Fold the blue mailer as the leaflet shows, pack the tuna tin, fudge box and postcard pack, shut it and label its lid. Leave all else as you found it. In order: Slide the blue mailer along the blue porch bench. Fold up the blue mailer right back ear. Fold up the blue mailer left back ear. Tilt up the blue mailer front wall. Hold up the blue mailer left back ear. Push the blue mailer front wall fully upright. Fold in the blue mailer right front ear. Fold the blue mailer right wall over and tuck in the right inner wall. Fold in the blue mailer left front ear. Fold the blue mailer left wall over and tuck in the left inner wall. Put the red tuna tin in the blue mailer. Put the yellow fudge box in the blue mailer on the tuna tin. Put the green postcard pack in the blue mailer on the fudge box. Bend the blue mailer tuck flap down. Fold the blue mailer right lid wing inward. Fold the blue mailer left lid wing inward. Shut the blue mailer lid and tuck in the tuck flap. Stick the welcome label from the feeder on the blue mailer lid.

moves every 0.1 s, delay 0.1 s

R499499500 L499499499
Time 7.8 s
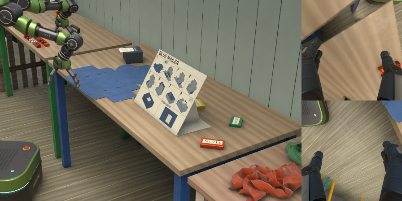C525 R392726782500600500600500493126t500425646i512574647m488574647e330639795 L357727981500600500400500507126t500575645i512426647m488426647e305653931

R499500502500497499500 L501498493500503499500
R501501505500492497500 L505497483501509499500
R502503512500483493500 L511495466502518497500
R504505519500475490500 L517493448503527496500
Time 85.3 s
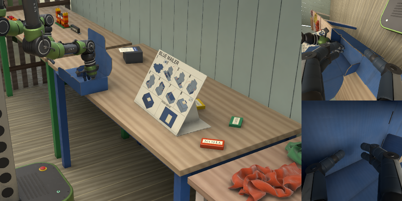C525 R418744833484585550448450569033t500477643i512527647m488528647e371664749 L366719863543556429456582538054t500536646i512465646m488465647e302662825

Rt500490504
Rt500488504
R497505501501500501500t500487504 L500505500
Rt500486504 L502515499
Rt500485504 L504529498500501500500
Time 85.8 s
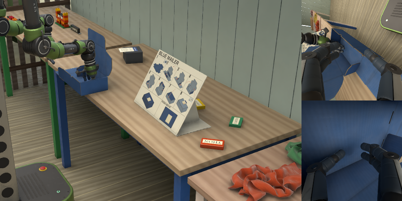C525 R418744833484585550448450569034t500476644i512527647m488528647e371664749 L366720863544556429456582537054t500536646i512465646m488465647e302662825

Rt500485503 L506541498
Rt500484503 L513543501500501500500
Rt500483503 L523536506
Rt500483503 L535524509
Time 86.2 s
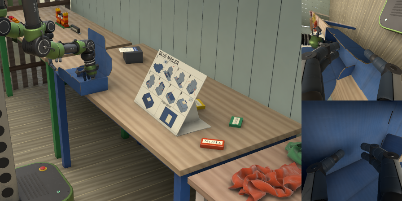C525 R418744833484585550448450569035t500475645i512527647m488528647e371664749 L368732863543555429457582538055t500536646i512465646m488465647e305663830

Rt500482503 L545512510
Rt500481503 L550505504
L552501494
Rt500480503 L547499480
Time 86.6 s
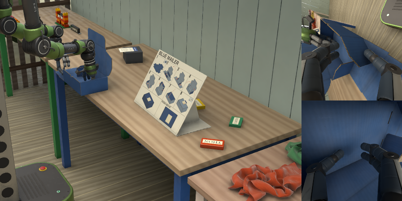C525 R418744833484585550448450569036t500474645i512527647m488528647e371664749 L382736865543556429457582538054t500536646i512465646m488465647e311664839

L540498467
Rt500479503 L527498456
L513499450
Rt500478502 L500499451
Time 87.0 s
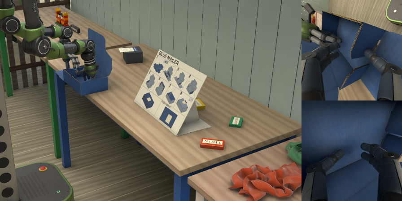C525 R418744833484585550448450569036t500474645i512527647m488528647e371664749 L394736854542556429456581538055t500537646i512465646m488465647e311664840

Rt500477502 L492499459
Rt500477502 L490499471
Rt500477502
Rt500477502 L500500499
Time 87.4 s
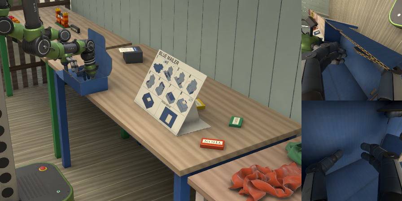C525 R417743833484585550448450569038t500473645i512527647m488528647e371664749 L392736842543556429456582538055t500537646i512465646m488465647e304663836

Rt500477502 L506501511
Rt500476502 L509501527
L508501544t500499499
L496502554499500499500
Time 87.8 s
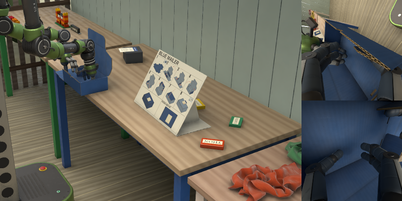C525 R417743833484585550448450569038t500472645i512527647m488528647e371664749 L394736846543556429457582538055t500537646i512465646m488465647e309664838

L478503555499500497500
Rt500475502 L459506548497499493500t500501500
L442508538496499488500t500501501
L433510531494499485500
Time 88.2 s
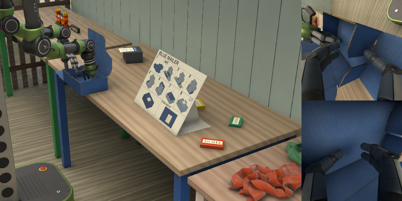C525 R417743833484585550449450569038t500472645i512527647m488528647e371664749 L387737863546552428461585536054t500536645i512465646m488465647e311664839

Rt500474502 L429512527494498484500
L435517525495499486500
L445523524497499490500
Rt500474502 L459526521498500494500
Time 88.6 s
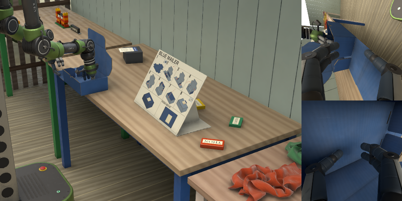C525 R417743833484585550448450569039t500472645i512527647m488528647e371664749 L365741872555538425475592529054t500536646i512465646m488465647e312664838

L471525519
L482520513
Rt500473502 L491512507
hold
